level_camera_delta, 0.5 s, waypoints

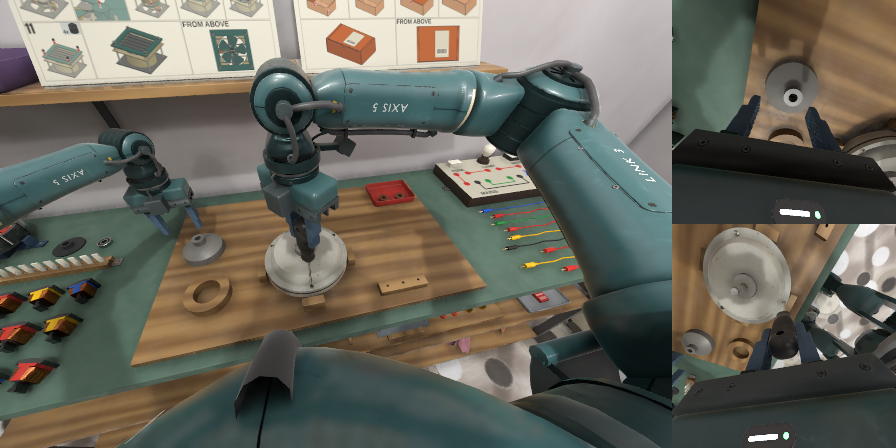R -53 278 259, 1 100 0, 78 0 -62, 31. L -388 398 399, 0 100 1, 95 0 30, 64. Base. Camera 518, 0 70 71, 100 0 0

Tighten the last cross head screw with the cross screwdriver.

R500502497499632501491 L500500500
